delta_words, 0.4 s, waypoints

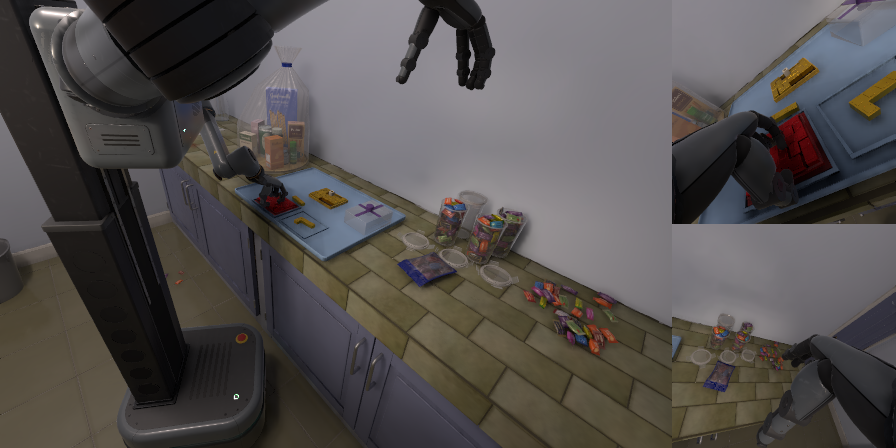R 169 53 547, 1 100 0, 98 -1 18, 96, tips 17 -11 123, 29 104 124, 6 105 125, -18 105 121. L -191 566 990, -2 100 0, -63 -1 -78, 17, tips 17 -23 108, 26 -68 109, 6 -45 64, -14 -43 56. Base. Camera 1345, 4 54 84, 100 -8 0

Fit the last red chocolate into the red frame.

R right 0t500500501i500500500m500499500r500500500 L right 0 open 6t500503500i500495500m500501504r500501504 B500500500
